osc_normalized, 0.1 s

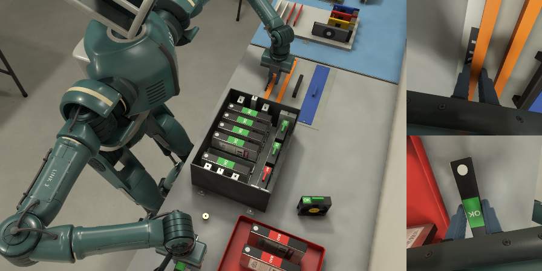R 354 -395 94, 0 0 -100, -100 -5 0, 26. L 372 376 15, 1 1 -100, 100 -2 1, 15. Base. Camera 514 -627 1017, -23 54 -81, 92 39 -1

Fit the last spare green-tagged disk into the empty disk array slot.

[0.002, 0.014, 0.056, 0.000, 0.000, -0.015, 1.00, 0.000, 0.000, 0.000, 0.000, 0.000, 0.000, 1.00, 0.000, 0.000, 0.000]
